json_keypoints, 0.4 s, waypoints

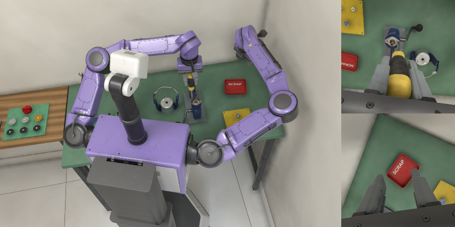R 597 -340 228, 35 -6 -93, -58 -80 -17, 44. L 383 -127 292, 0 0 -100, -22 98 0, 30. Base. Camera -450 -303 1281, 55 19 -82, 19 -98 -9
{"right": {"points": [554.6, -333.1, 339.6, 615.7, -314.8, 232.9, 578.5, -366.2, 222.2]}, "left": {"points": [382.8, -126.1, 412.1, 377.7, -102.3, 292.0, 388.5, -150.8, 292.2]}, "base": [0.0, 0.0, 0.000]}

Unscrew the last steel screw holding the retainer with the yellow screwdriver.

{"right": {"points": [555.8, -333.2, 339.2, 616.7, -314.8, 232.5, 579.5, -366.3, 221.8]}, "left": {"points": [386.0, -127.0, 409.0, 375.9, -123.6, 289.0, 395.2, -129.7, 289.0]}, "base": [-0.1, 0.0, 0.000]}
